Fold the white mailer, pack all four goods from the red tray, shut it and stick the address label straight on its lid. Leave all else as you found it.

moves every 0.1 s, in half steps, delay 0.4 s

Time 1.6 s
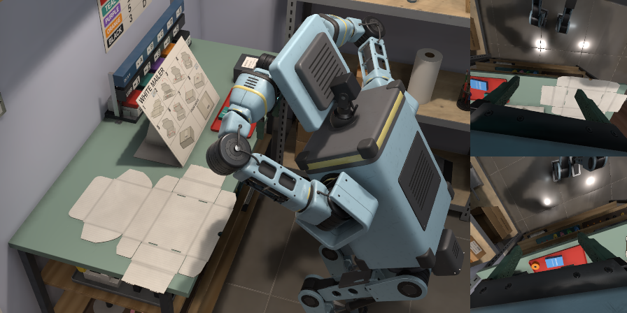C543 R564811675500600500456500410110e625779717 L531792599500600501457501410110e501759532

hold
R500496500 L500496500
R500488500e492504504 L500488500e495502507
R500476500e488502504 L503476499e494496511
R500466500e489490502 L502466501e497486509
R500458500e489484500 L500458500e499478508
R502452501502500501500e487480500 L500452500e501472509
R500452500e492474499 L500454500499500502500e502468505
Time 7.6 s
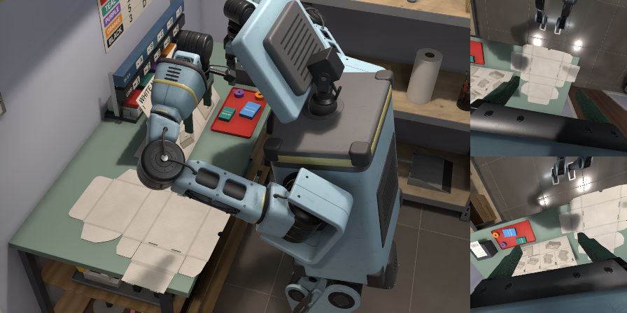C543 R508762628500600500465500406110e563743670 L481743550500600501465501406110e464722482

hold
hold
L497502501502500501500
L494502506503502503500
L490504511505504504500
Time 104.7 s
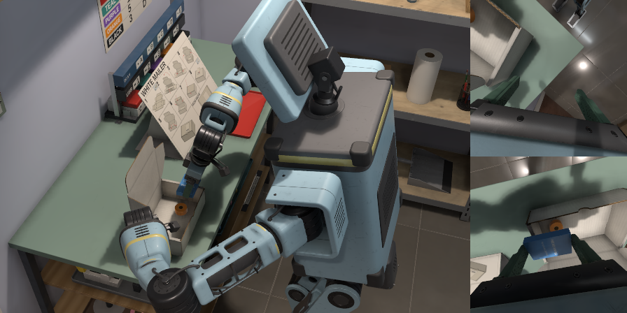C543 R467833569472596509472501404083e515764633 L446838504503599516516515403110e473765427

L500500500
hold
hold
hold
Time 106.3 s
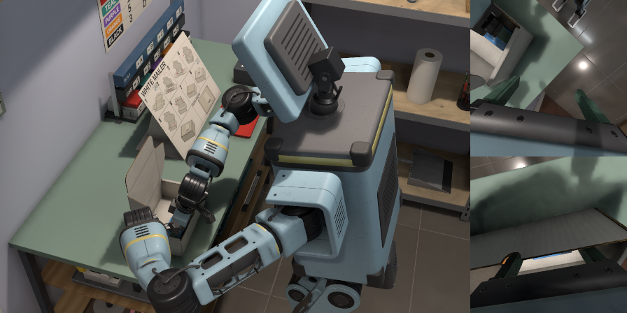C543 R459857549472595509472500404097e509779609 L446838504503599516516515403110e473765426

R499408504
R500396517
R506406536
R516440567
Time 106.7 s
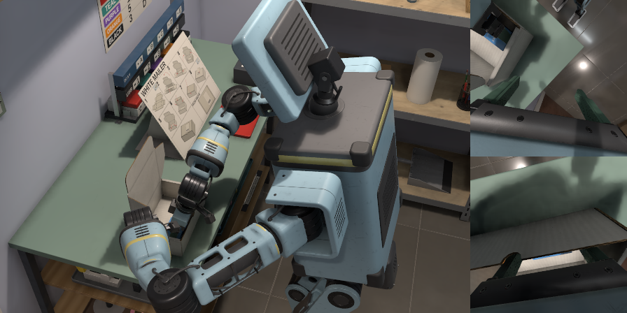C543 R459852549471595508473500404097e509776610 L446838504503599516516515403110e473765426

R525476596
R528496610
R530498611500502500500
R529500608500506500500
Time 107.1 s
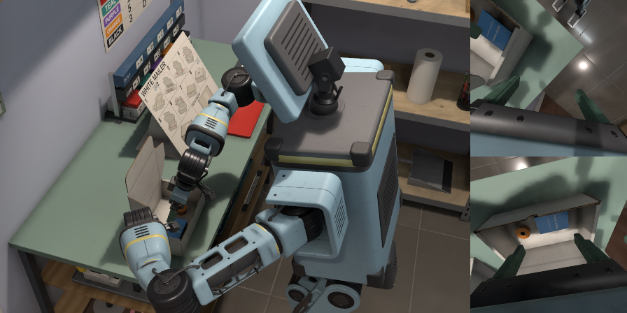C543 R460834555471595508473500404097e508767617 L446838504503599516516515403110e473765426

R528502610500512500460
R528502610501516498460
R531502609501518498460
R531502609502518501470
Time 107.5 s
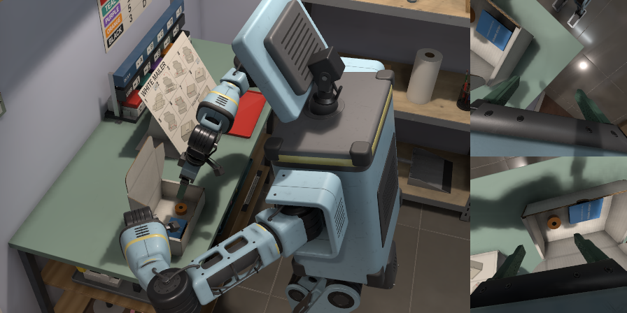C543 R467832581471595509471500404097e521762642 L446838504503599516516515403110e473765426

R531502609502518501500
R529504608501518498500
R529504608501518498500
R531504609500518500500
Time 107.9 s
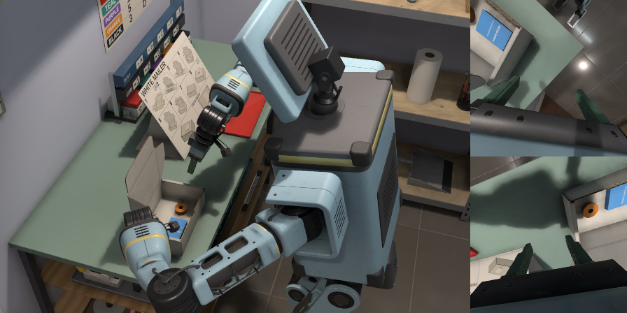C543 R473833605473595512459500409051e536761657 L446838504503599516516515403110e473765426

R531504609502518501500
R531504609502518501500
R531504609500518500500e564488523
R531502609501518498500
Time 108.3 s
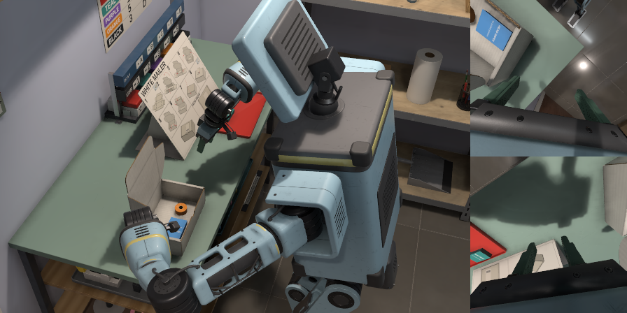C543 R480833629475595516447500415050e553760667 L446838504503599516516515403110e473765426

R531502609503518499500
R529502608500518500500
R531504609500518500500
R531504609502518501500
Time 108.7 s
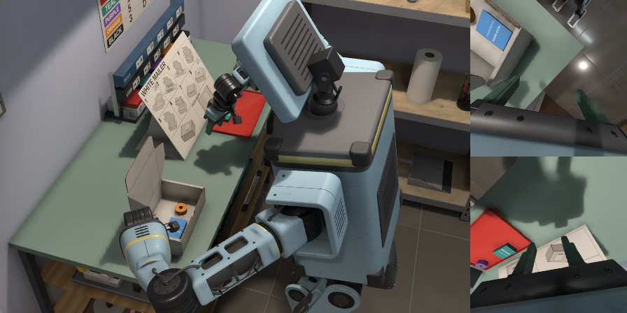C543 R487834653478595519436500423050e567758672 L446838504503599516517515403110e473766426

R531504609503518499500
R529502608500518500500
R531502609500518500500e515494501
R531504609501518498500
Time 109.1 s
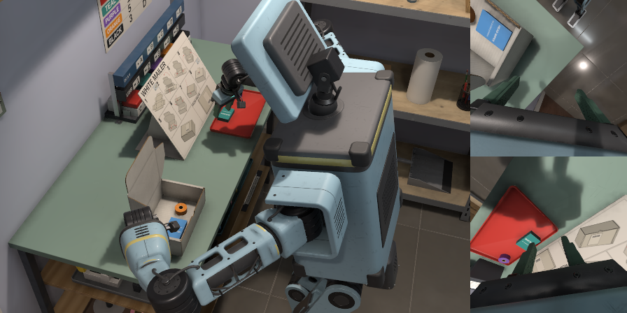C543 R494835677480595523426500433050e578758674 L446838504503599516516515403110e473765426

R531502609502518501500
R531506607502518501500
R530508605503518499500
R523530585500518500500
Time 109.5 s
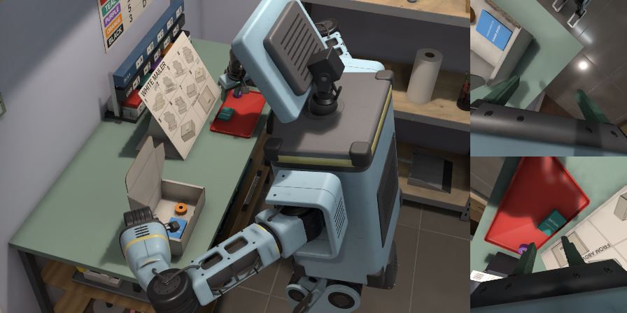C543 R500835701484596525417501444050e581757674 L446838504503599516516515403110e473765426

R518554562500516500500
R509550533
R503530510
R501512498502502501500
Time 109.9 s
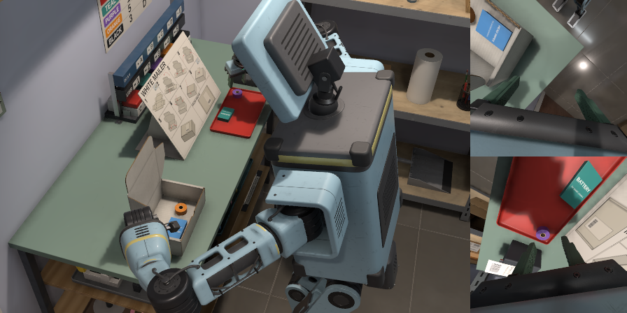C543 R506839723487595527410500456050e577760673 L446838504503599516516515403110e473765426

hold
hold
hold
R494524498
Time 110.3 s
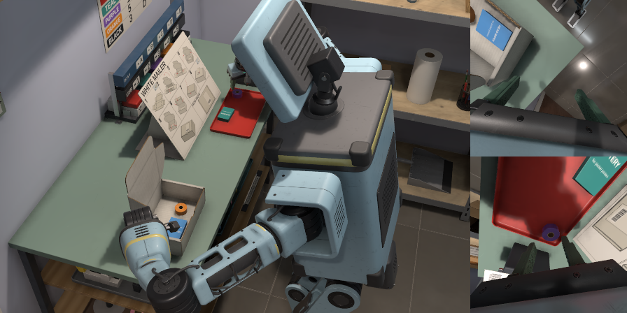C543 R508846727488595528409501459050e574763672 L446838504503599516516515403110e473765426

R491546497
R493548495
R498536499500500500485
R500520500
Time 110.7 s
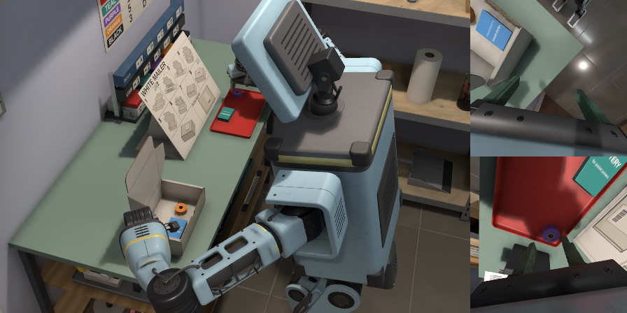C543 R507848727488595528408501460050e573764672 L446838504503599516516515403110e473765426

hold
hold
R501496498
R498454495500500500494
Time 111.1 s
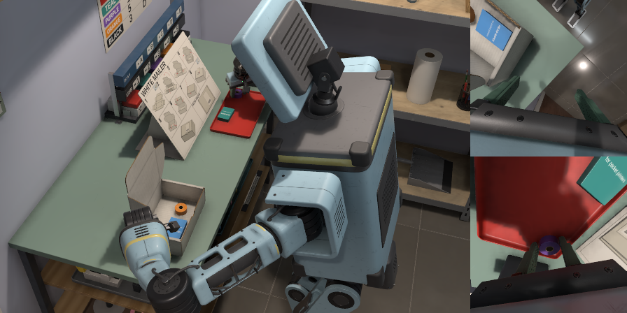C543 R506856727488595528408501460040e569768671 L446838504503599516516515403110e473765426

R493408485500498500500e535446515
R481414446500492500500
R472450407498486499500
R467478386498480499500
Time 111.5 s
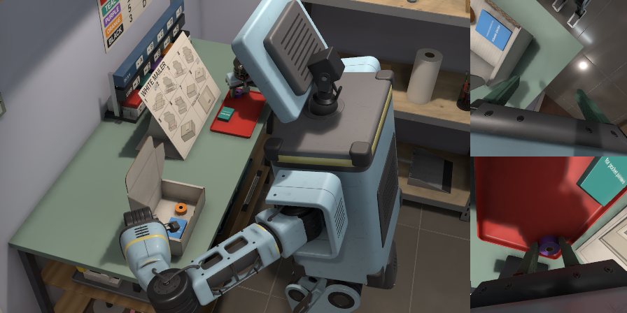C543 R506852726488595528408501460039e571767671 L446838504503599516516515403110e473765426

R464486381498476499500
R463492378498474499500
R463492378500474500500
R463492378499474502500e479492499
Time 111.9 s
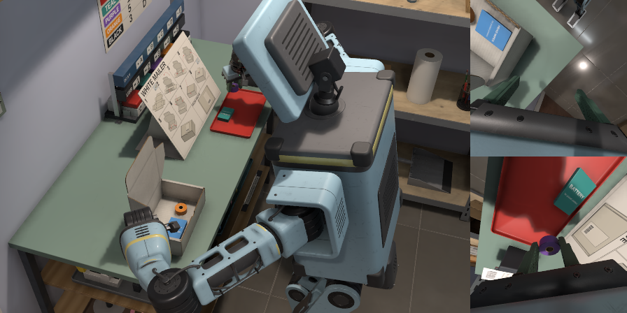C543 R501839709486595527413501451039e578759673 L446838504503599516516515403110e473765426

R463492380497476501500
R463492380498476499500
R463492380498474499500
R464492381498474499500
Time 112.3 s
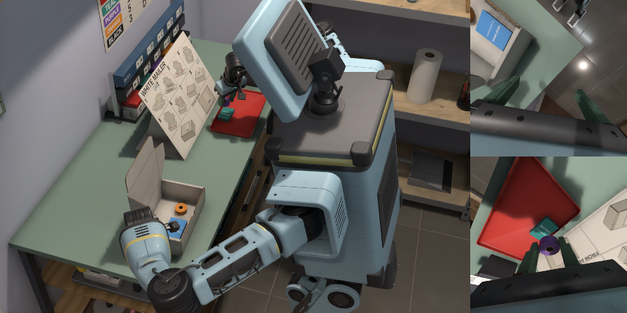C543 R493837683480595524424501435039e576757673 L446838504503599516516515403110e473765426

R464492381498476499500
R463490380500476500500e433498480
R463492380500474500500e428496476
R464490381497474501500e427500472
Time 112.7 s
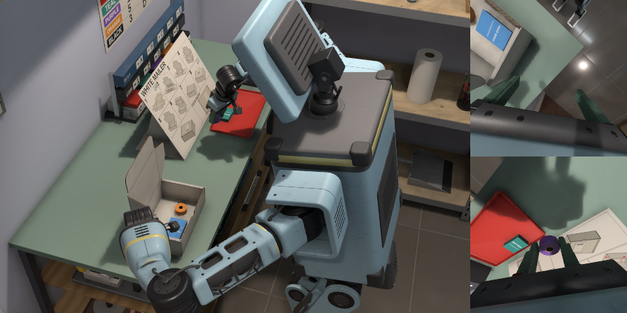C543 R486835660477595520436501423039e570758672 L446838504503599516516515403110e473765426

R464494381498474499500e426504465
R459492383500476500500
R455494384499476502500
R450502386498482499500
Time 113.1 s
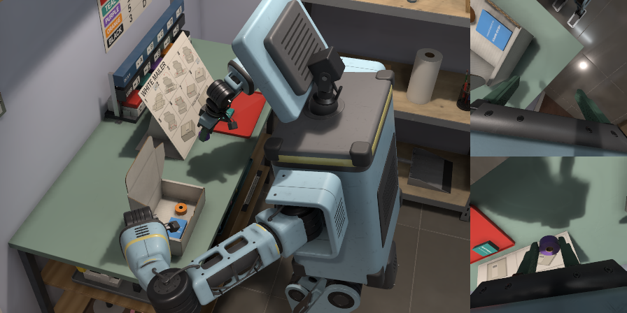C543 R477833630474595514454500411039e551758666 L446838504503599516516515403110e473765426

R439502391498488499500
R435502391
R436504394499498502500
R440512400
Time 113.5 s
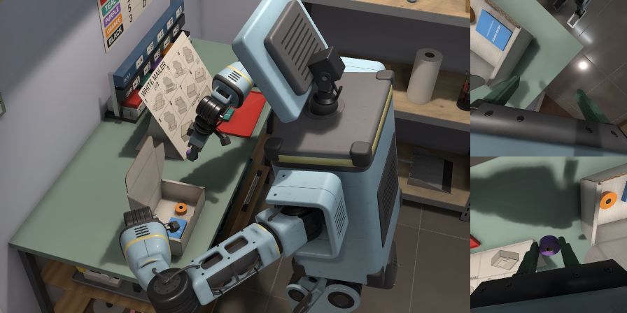C543 R467832605472596509469500405039e533760655 L446838504503599516516515403110e473765426

R447518411
R467512445
hold
hold
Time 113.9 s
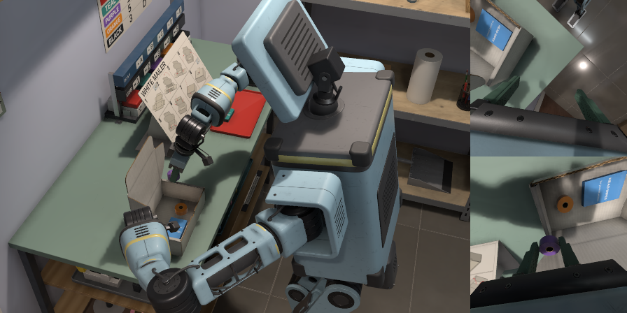C543 R453834581472596508472500404039e517763636 L446838504503599516516515403110e473765426

hold
hold
R500502500
R500502500
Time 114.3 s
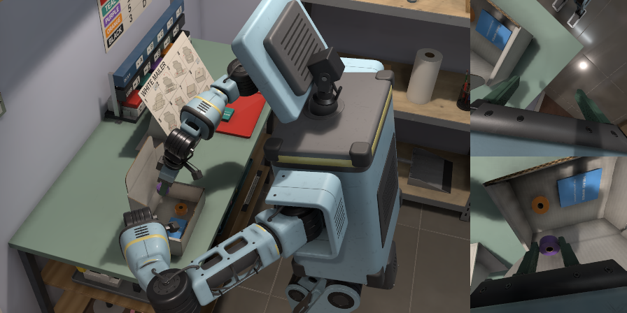C543 R449835574471595508472500404039e513765629 L446838504503599516516515403110e473765426

R499502502
hold
hold
hold
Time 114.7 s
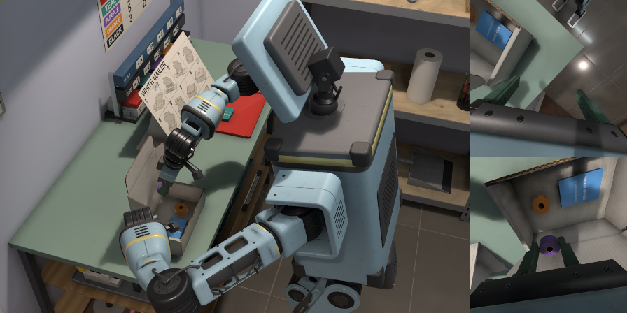C543 R449835574471595508472500404039e513765629 L446838504503599516516515403110e473765426

R500536500
R501572498
R501586498
R500578500
R503560499502498501500
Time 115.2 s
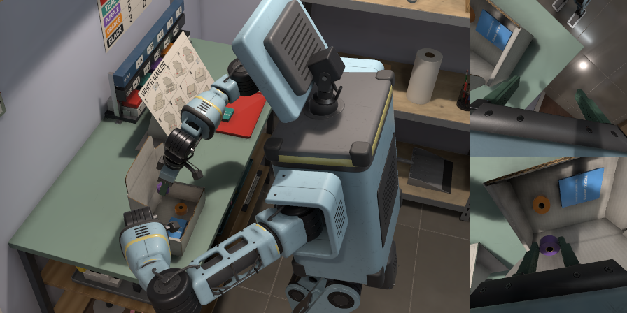C543 R449836575471595508472499404039e513767628 L446838504503599516516515403110e473765426

R503536499502498501514
R500516500500500500500
hold
hold
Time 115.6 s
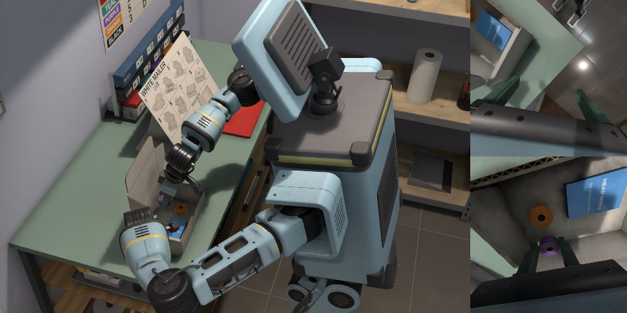C543 R449854574472596508472500404039e513776624 L446838504503599516516515403110e473765426

R500490500
R498452499
R497412501
R504396512
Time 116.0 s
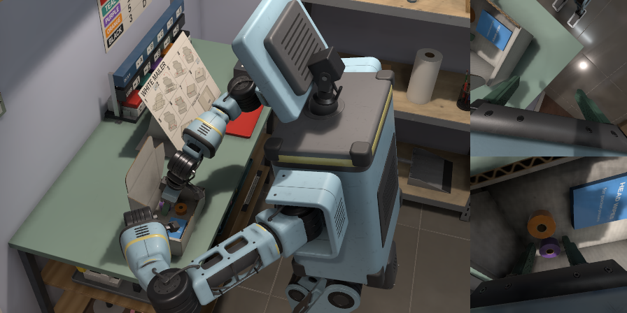C543 R449857574471595509472500404053e513777623 L446838504503599516516515403110e473765426

R515406529
R528438557
R542474583500500500539
R550494597
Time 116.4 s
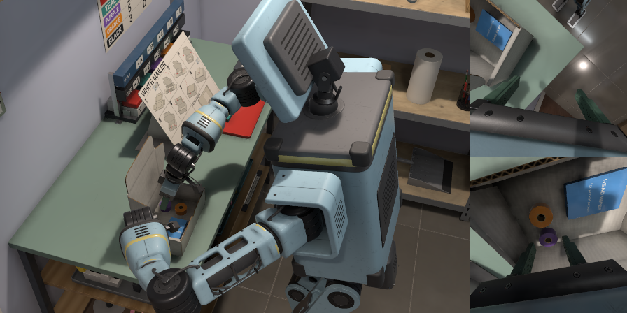C543 R449844575471595508472500404053e513768628 L446838504503599516516515403110e473765426

R549498599500502500500
R545502599e568484571
R542504600501502498500
R539504603501502498500
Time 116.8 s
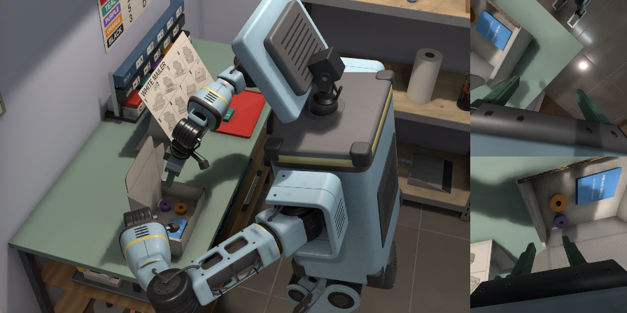C543 R456833589471595509472500404062e523762644 L446838504503599516516515403110e473765426

R537506603500502500500
R537504603500504500500
R537504603
R537504605
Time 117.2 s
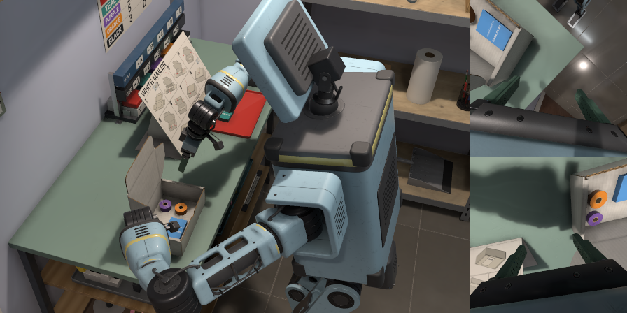C543 R466833611471595509471500404092e538759659 L446838504503599516516515403110e473765426

R537506605501502498500
R537504605501504498500
R535504602e563490519
R535504602500502500500e558490515
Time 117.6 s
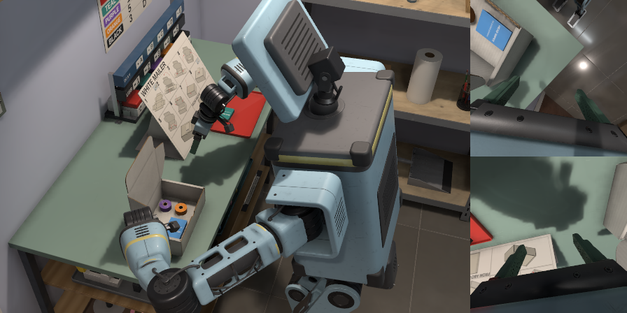C543 R474834634471595509469500405092e556758668 L446838504503599516516515403110e473765426

R537504603500502500500e555494512
R539506603500504500500
R537504603
R537504603
